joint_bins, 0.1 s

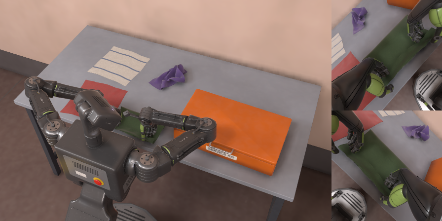R joints 87 30 -98 123 64 -76 87, 359 -27 25, -31 3 -95, 93 22 -30, 31, tips 15 24 124, 21 69 125, 4 70 125, -13 70 121, -28 72 109. L joints 93 58 -106 130 69 -62 63, 361 154 26, -32 -5 -95, -91 30 29, 30, tips 15 -24 124, 21 -70 125, 4 -69 125, -12 -70 121, -28 -72 109. Torso joints 335. Base. Camera -691 -660 1562, 61 29 -74, 41 -91 -2

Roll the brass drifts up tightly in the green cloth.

128 128 129 128 131 128 128 80 128 128 128 128 128 128 128 128 128 128 128 128 128 128 128 128 127 128 128 131 127 128 81 128 128 128 128 128 128 128 128 128 128 128 128 128 128 128 128 128 128 128
